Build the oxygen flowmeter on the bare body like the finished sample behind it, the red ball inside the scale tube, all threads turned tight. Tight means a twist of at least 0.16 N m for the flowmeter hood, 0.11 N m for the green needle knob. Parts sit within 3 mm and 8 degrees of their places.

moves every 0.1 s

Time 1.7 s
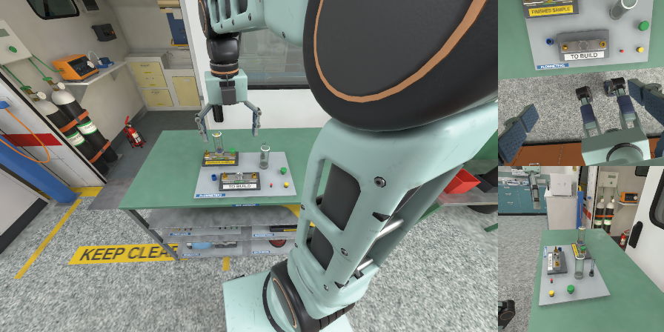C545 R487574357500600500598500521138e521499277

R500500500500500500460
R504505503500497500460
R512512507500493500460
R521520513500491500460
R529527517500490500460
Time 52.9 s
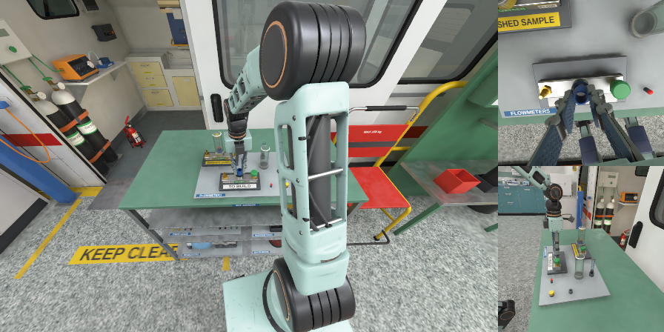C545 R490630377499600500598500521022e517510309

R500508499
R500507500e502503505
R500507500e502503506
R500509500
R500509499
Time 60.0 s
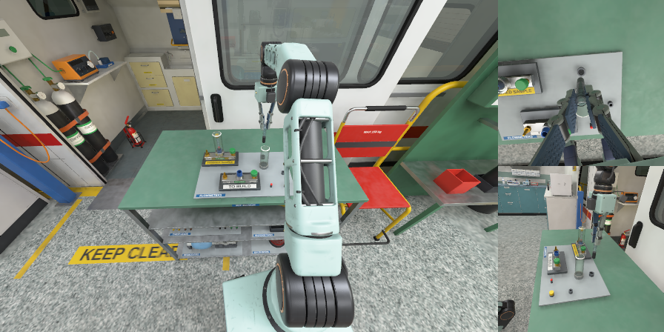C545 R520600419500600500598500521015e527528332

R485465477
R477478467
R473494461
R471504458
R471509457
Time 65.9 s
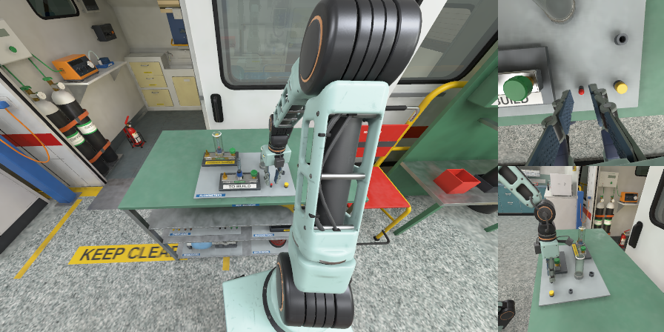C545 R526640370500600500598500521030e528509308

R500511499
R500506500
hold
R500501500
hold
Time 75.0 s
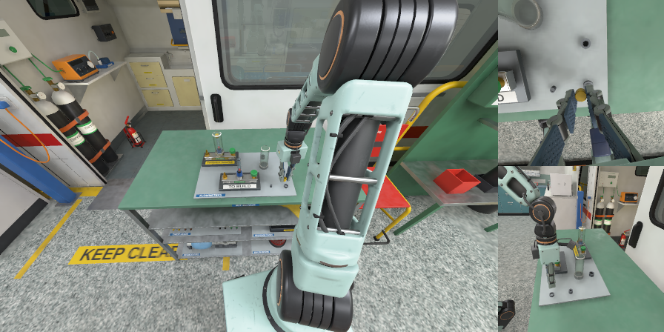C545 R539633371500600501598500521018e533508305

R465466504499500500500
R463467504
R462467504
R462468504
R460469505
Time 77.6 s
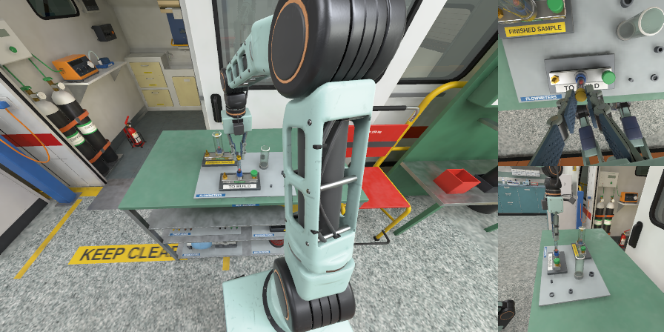C545 R490608377500600500598500521018e519506301

hold
hold
hold
hold
hold
R500494500
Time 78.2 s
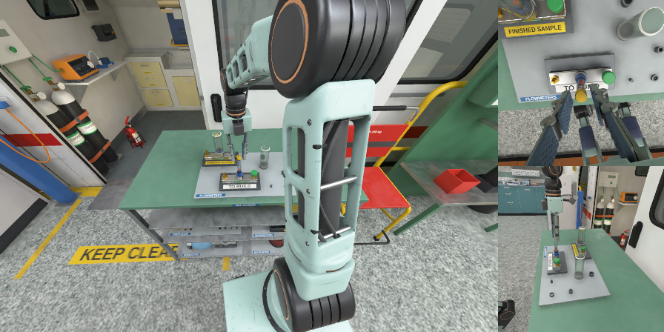C545 R490609377500600500598500521032e519506301

R500484500
R507479506500500500530
R519483517
R528492526
R533499530
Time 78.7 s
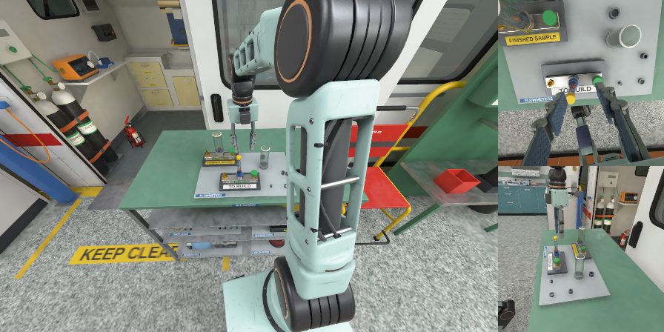C545 R497601383500600500598500521057e520507302

R534504531
R535507532
R532509529
R528511525
R523513521
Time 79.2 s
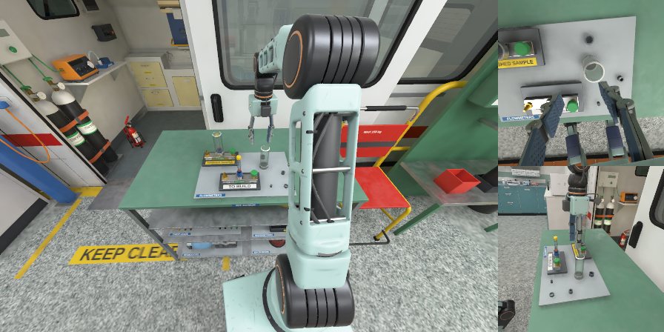C545 R515605399500600499598500521062e525514315

R516514515
R510511509
R504508504
R501505501
hold
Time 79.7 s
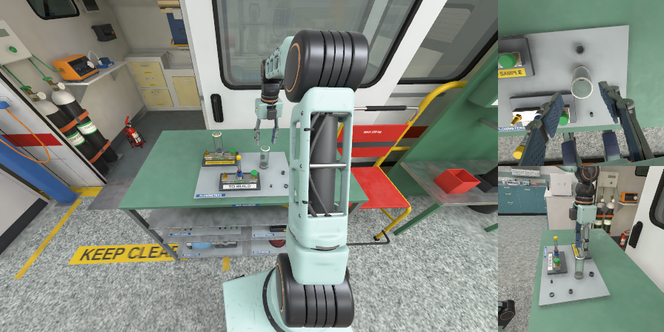C545 R520610403500600500598500521062e527517319

hold
hold
R501507500
R501514500
R501521500
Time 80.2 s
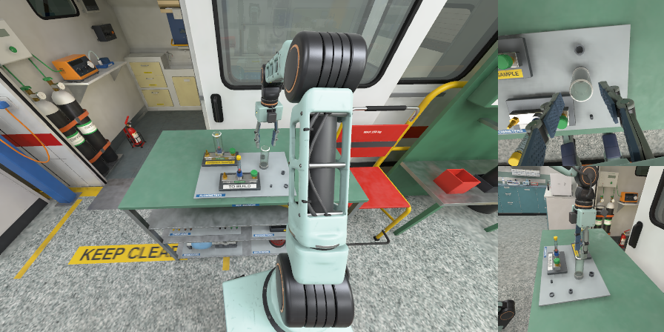C545 R520613403500600500598500521062e527517320

R500525500
R500523500
R500517500
R500511499
R500506500
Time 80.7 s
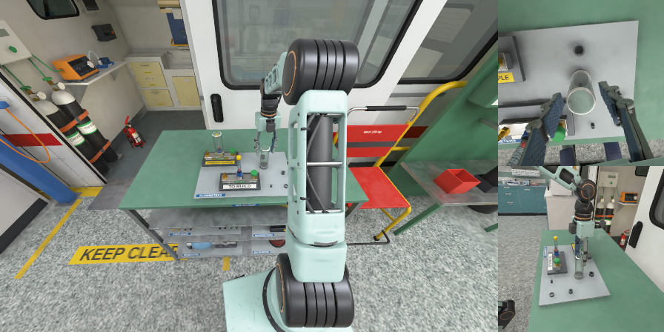C545 R520624403500600500598500521062e527520323

hold
R500501500
hold
hold
R500500500500500500474
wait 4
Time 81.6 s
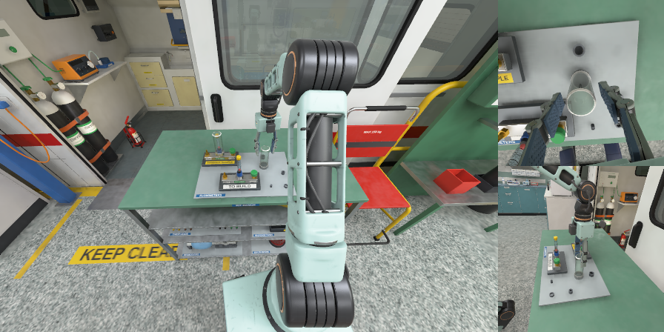C545 R520624403500600500598500521062e527520323

hold
hold
hold
R500499500
R500494500
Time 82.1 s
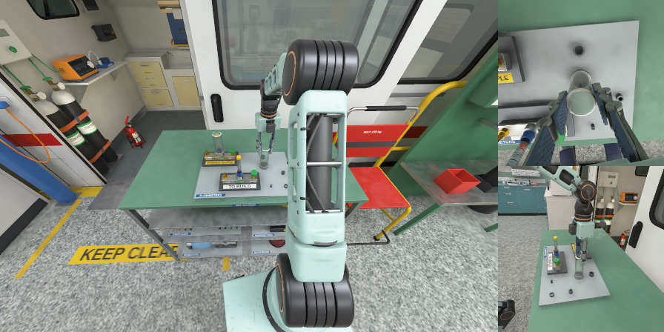C545 R520624403500600500598500521041e527520323

R500488500500500500494
R500483500
R499479500500496500500
R496473497500478500500
R492468492500458500500
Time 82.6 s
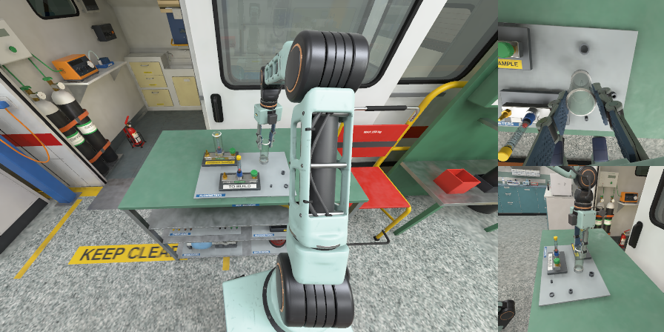C545 R519613402500600500591500542040e527517320

R487465489500449501500
R484465486500448500500
R483466485500447500500
R482467484500447500500
R482468484499448500500
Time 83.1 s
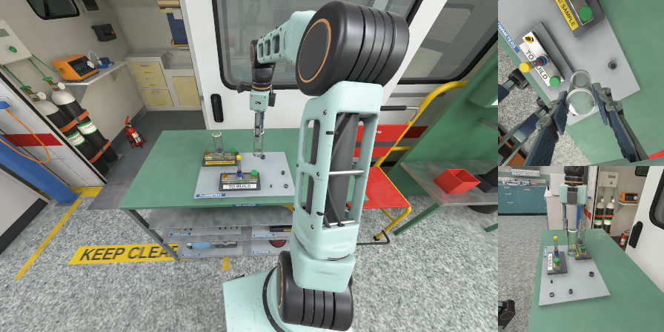C545 R510594394500600500514500599040e529511310

R480468482499447500500
R480470482500447501500
R479471482500448501500
R478472480500447500500
R477475480500448500500
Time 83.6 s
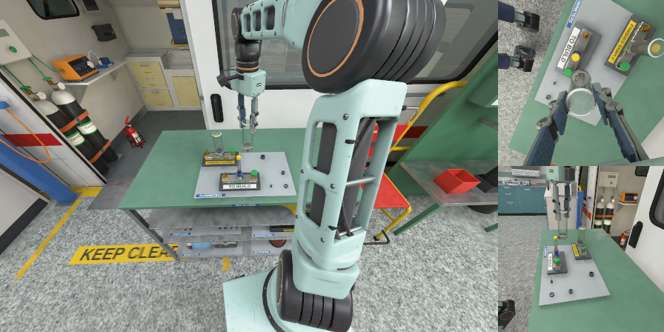C545 R499578384500600501424500565040e529507302

R478481480500447500500
R479490481499447500500
R484501486499447500500
R491510493500451501500e507501500
R497511497500468501500
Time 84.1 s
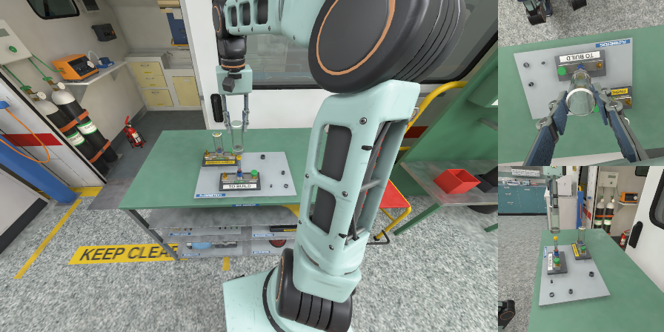C545 R490577377500600500403500478040e529505298

R500507499500485500500
hold
R500501500
hold
hold
R500508499
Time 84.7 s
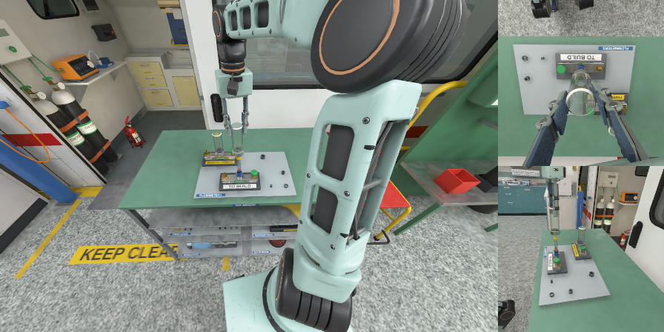C545 R490578377500600500404500471040e530505299

R500519499
R500532500
R500540500
R500543500
R500539500
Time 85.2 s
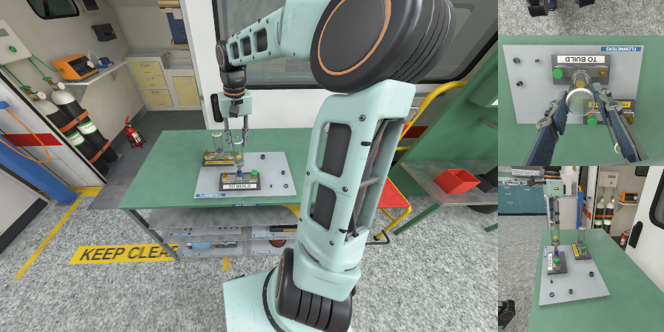C545 R490593377500600500404500471040e531506302

R500532500
R500524499
R500516499
R500509500
hold
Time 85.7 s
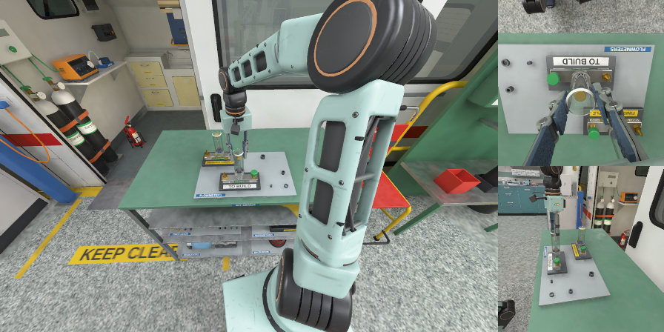C545 R490608377500600500404500471040e532508305

hold
hold
R500505500
R500510500
R500509500
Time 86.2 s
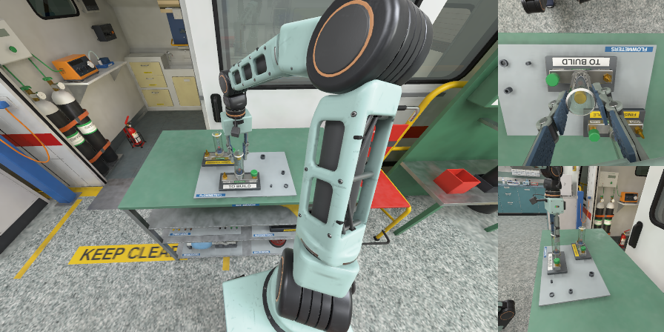C545 R490610377500600500404500471040e532509306

R500505500
hold
hold
R500501500500521500500
R500501500500543500500
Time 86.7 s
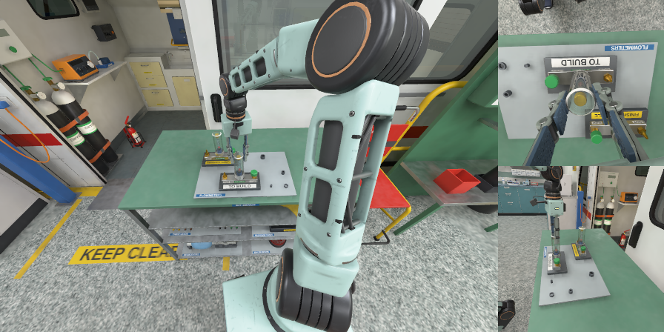C545 R490611377500600500402500482040e531509306

R500501500500552500500
R500501500500552500500
R500501500500552500500
R500501500500552500500
R500501500500552500500
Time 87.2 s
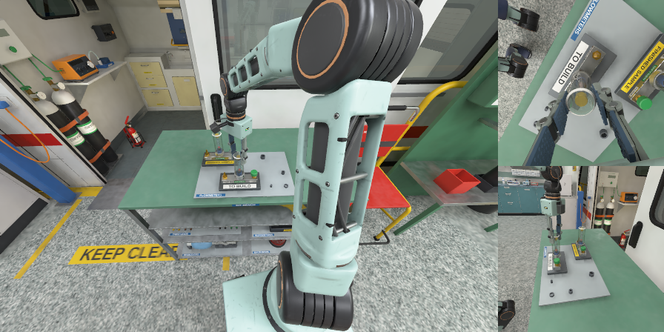C545 R490611377500600500430500572040e526507304

R500501500500552500500
R500501500500552500500
R500501500500552500500
R500501500500551500500
R500501500499551500500
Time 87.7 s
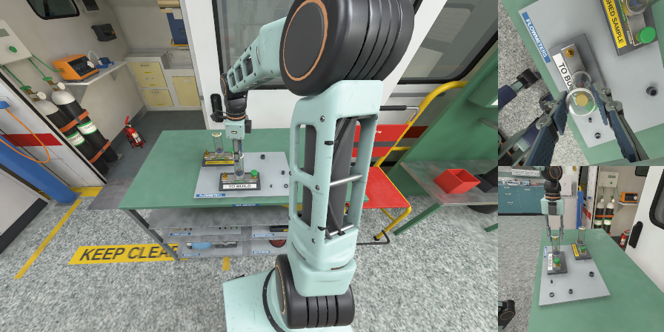C545 R490611377500600500511500599040e522507302

R500501500499552500500
R500501500500552500500
R500501500499551500500
R500501500499551500500
R500501500500551500500
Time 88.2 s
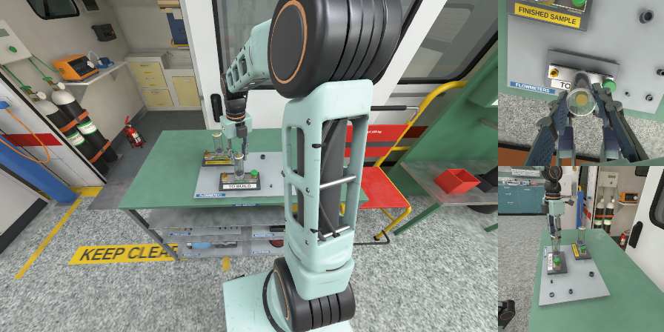C545 R490611377500600500588500547040e518507301

R500501500500553500500
R500501500500552500500
R500501500500552500500
R500501500500551500500
R500501500500552500500
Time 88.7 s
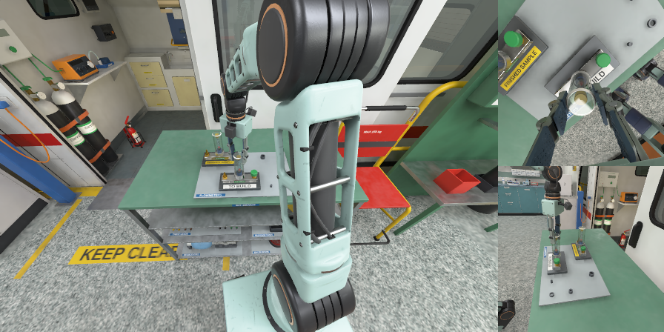C545 R490611377500600500588500453040e515506300

R501501500500553500500
R501501500500551500500
R500501500500552500500
R500501500500552500500
R501501500500552500500
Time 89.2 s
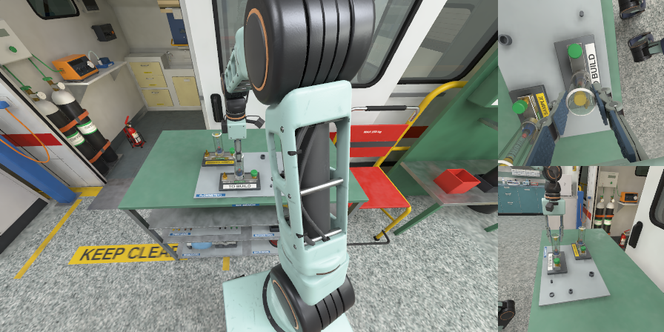C545 R490611377500600500500500400040e511507299

R501501500500551500500
R501501500500551500500
R501501500500552500500
R501501500500552500500
R501501500500548500500
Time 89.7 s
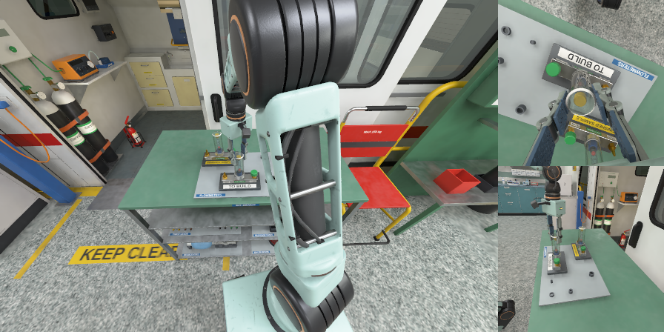C545 R490612377500600500417500444040e508507298

R501501500500529500500
R501501500500510500500
hold
hold
R500500500500500500500
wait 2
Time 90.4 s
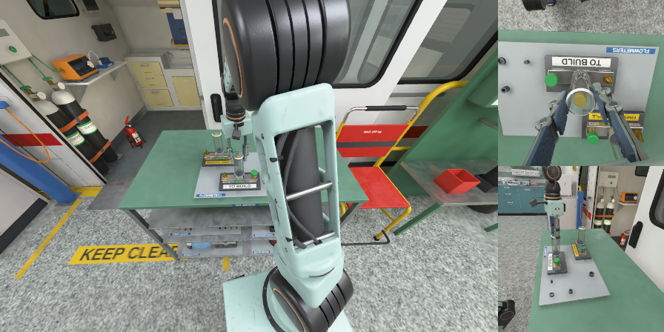C545 R490612377500600500405500468040e507507298

hold
R500500500500500500510
hold
hold
hold
R500500500500498500500
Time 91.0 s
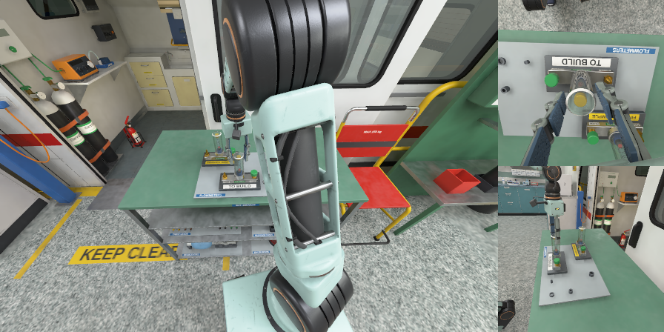C545 R490612376500600500405500468051e507507298

R500500500500482500500
R501501500500461500500
R501501500500450500500
R500500500500449500500
R500500500500449500500
